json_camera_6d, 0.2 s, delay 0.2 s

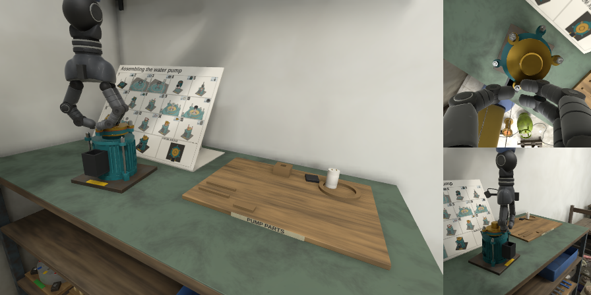R -322 -52 575, -5 95 30, 100 2 9, 7, tips 0 -16 159, 15 15 160, -15 14 160. Base. Camera 303, 4 -95 -30
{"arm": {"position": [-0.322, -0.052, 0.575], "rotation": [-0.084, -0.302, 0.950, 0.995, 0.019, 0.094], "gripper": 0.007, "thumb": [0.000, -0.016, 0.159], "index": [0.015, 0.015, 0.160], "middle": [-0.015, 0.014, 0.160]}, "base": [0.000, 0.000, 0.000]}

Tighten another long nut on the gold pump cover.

{"arm": {"position": [-0.323, -0.051, 0.575], "rotation": [-0.061, -0.301, 0.952, 0.997, 0.027, 0.073], "gripper": 0.000, "thumb": [0.000, -0.007, 0.154], "index": [0.015, 0.007, 0.157], "middle": [-0.015, 0.005, 0.157]}, "base": [0.000, 0.000, 0.000]}
